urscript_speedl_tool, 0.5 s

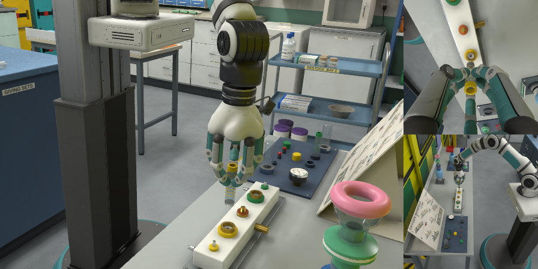R 72 352 663, -1 100 0, -15 0 -99, 13, tips 0 -15 147, 14 -4 147, 9 11 147, -9 11 147, -14 -5 146. Base. Camera 515, 2 38 93, 100 -4 0

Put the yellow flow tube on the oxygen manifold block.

speedl(in_tool([-0.001, 0.000, 0.049, 0.00, 0.00, 0.00]), a=5)
rq_move(255)
set_thumb([0.000, 0.000, 0.000])
set_index([0.000, 0.000, 0.000])
set_middle([0.000, 0.000, 0.000])
set_ring([0.000, 0.000, 0.000])
set_little([0.000, 0.000, 0.000])
set_base([0.000, 0.000, 0.000])
